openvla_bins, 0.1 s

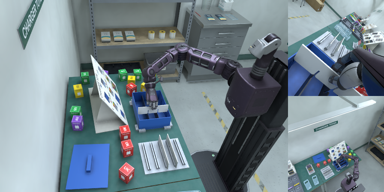R 54 66 1292, -3 81 59, 21 58 -78, 0, tips 13 34 104, 21 45 105, 6 44 104, -8 36 47, -18 35 43. Base. Camera 998, 6 -76 -65

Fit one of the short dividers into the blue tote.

129 129 129 128 128 128 0 128 128 128 128 128 128 128 128 128 128 128 128 128 128 128 128 128 128
